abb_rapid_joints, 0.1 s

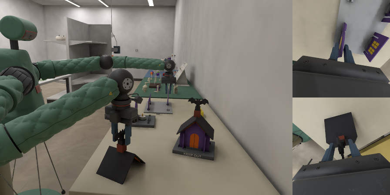R joints -39 74 57 120 87 -110 -22, 477 -673 116, 0 0 -100, 62 -78 0, 44. L joints 98 11 -100 47 -79 88 -81, 1043 48 105, 0 0 -100, -90 44 0, 17. Torso joints 551. Camera 306 -1328 435, 36 90 -24, 93 -37 2
T_ROB_R: MoveAbsJ [-38.8,73.8,57.1,119.8,87.0,-110.4,-21.6], vmax, fine, tool0;
T_ROB_R: g_MoveTo 44.0;
T_ROB_L: MoveAbsJ [97.6,10.9,-100.4,46.7,-78.6,88.3,-81.4], vmax, fine, tool0;
T_ROB_L: g_MoveTo 17.2;
Set_torso [551.2];

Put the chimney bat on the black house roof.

T_ROB_R: g_MoveTo 44.3;
T_ROB_L: g_MoveTo 0.4;
